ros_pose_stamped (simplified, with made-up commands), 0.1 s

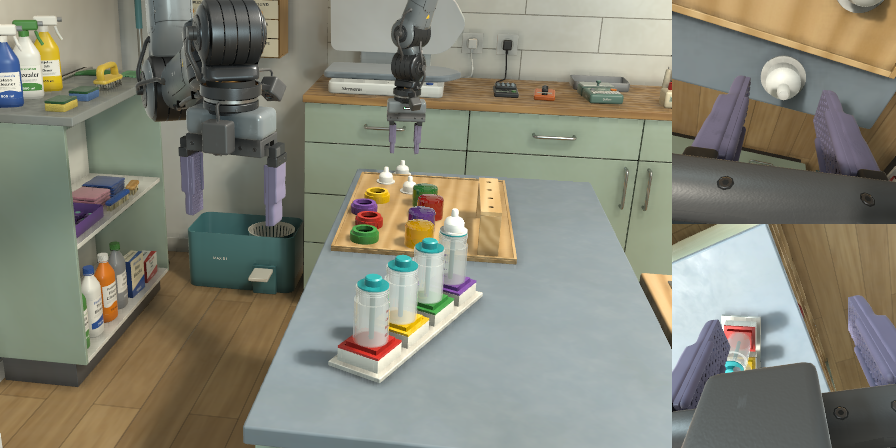R 369 -436 281, 0 0 -100, -94 -35 0, 94. L -72 598 74, 0 -1 -100, -80 -59 0, 50. Base. Camera 1040 -1088 605, -58 74 -35, 78 62 2
right_pose: {position: {x: 0.3689, y: -0.4359, z: 0.2814}, orientation: {x: 0.820, y: -0.572, z: -0.002, w: 0.001}}
right_gripper: {position: 0.0940}
left_pose: {position: {x: -0.0716, y: 0.5985, z: 0.0737}, orientation: {x: 0.893, y: -0.450, z: 0.002, w: 0.003}}
left_gripper: {position: 0.0503}
base: {forward: 0.0000, left: 0.0000, turn_left: 0.000}

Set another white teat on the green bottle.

right_pose: {position: {x: 0.3692, y: -0.4362, z: 0.2818}, orientation: {x: 0.820, y: -0.572, z: -0.002, w: 0.001}}
left_pose: {position: {x: -0.0771, y: 0.6046, z: 0.0724}, orientation: {x: 0.893, y: -0.450, z: 0.001, w: 0.000}}
